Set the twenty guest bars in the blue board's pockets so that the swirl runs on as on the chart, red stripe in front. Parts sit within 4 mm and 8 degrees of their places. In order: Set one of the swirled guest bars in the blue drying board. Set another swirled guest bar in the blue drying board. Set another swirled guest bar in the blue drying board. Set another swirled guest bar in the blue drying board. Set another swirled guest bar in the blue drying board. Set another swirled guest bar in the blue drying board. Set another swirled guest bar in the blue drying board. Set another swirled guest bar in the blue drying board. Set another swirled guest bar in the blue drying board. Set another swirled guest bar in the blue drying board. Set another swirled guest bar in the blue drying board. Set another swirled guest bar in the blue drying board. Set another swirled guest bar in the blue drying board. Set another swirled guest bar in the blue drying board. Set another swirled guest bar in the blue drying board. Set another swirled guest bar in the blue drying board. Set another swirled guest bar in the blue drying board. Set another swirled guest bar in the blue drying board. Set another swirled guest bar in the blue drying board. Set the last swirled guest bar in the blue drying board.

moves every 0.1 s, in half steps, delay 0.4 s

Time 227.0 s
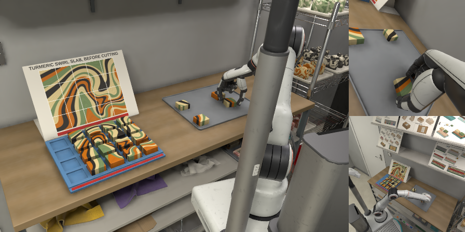C532 R577675576500600500412500548044t521521677i521612679m509562605r486557594l470556584e587570472

R496460495m500500496r500501496
R483440490500502500500m500501496r500501497l500501498
R463434480500506500500
R435450466500512500500r499502498l500501499
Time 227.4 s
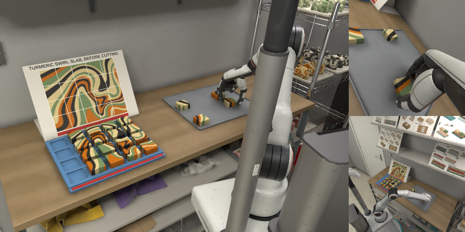C532 R577673576500600500412500548043t521522677i521610678m509562598r486557588l470556579e587569472

R416468455500516500500
R406482449500518500500
R407490450500518500500
R406496449500518500500
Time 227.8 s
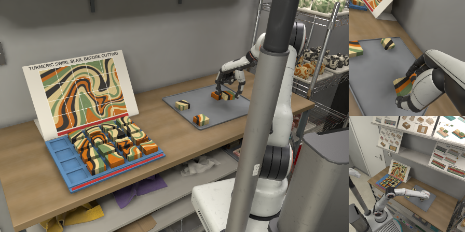C532 R572662574500600500414500551044t521522677i521610678m509563594r486557585l470557577e584566466

R406496449500518500500
R407496447502518501500
R408496449502518501500
R406498449502518501500
